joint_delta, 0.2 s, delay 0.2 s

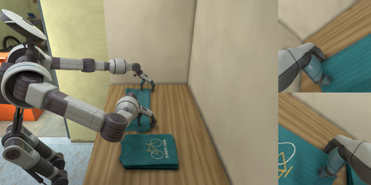R joints 86 43 -89 102 32 -80 95, 735 -175 23, -2 2 -100, 89 -45 -3, 71, tips 21 12 153, 30 104 155, 6 104 155. L joints 87 24 -65 30 84 -48 -32, 992 315 22, -3 1 -100, -89 45 3, 72, tips 21 -12 153, 30 -104 155, 6 -104 155. Torso joints 498. Base. Camera 163 -1316 994, 36 80 -48, 91 -42 -1

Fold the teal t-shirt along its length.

R498498499498496501501501t500500500i500500500m500500500 L500495502490501501493501t500499500i500500500m500500500 B500500500
